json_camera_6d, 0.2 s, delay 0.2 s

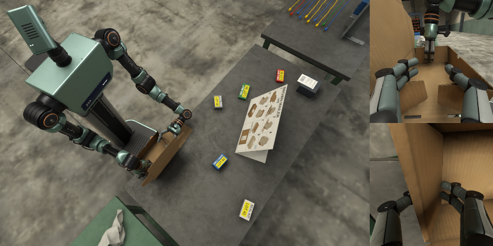R -236 299 1267, 20 41 89, 60 -76 22, 37, tips 0 -29 144, 12 26 146, -12 24 145. L -135 127 1272, -60 77 -23, -78 -49 39, 53, tips 0 36 146, 12 -34 146, -12 -35 147. Base. Camera 2093, -6 -40 -91
{"right": {"position": [-0.236, 0.299, 1.267], "rotation": [-0.772, -0.494, 0.400, 0.605, -0.765, 0.223], "gripper": 0.037, "thumb": [0.000, -0.029, 0.144], "index": [0.012, 0.026, 0.146], "middle": [-0.012, 0.024, 0.145]}, "left": {"position": [-0.135, 0.127, 1.272], "rotation": [-0.186, -0.406, -0.895, -0.782, -0.491, 0.385], "gripper": 0.053, "thumb": [0.000, 0.036, 0.146], "index": [0.012, -0.034, 0.146], "middle": [-0.012, -0.035, 0.147]}, "base": [0.000, 0.000, 0.000]}

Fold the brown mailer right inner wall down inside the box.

{"right": {"position": [-0.239, 0.306, 1.271], "rotation": [-0.772, -0.495, 0.399, 0.605, -0.765, 0.222], "gripper": 0.011, "thumb": [0.000, -0.017, 0.143], "index": [0.012, 0.017, 0.144], "middle": [-0.012, 0.014, 0.144]}, "left": {"position": [-0.136, 0.128, 1.275], "rotation": [-0.178, -0.403, -0.898, -0.784, -0.494, 0.376], "gripper": 0.053, "thumb": [0.000, 0.036, 0.146], "index": [0.012, -0.034, 0.147], "middle": [-0.012, -0.033, 0.147]}, "base": [0.000, 0.000, 0.000]}
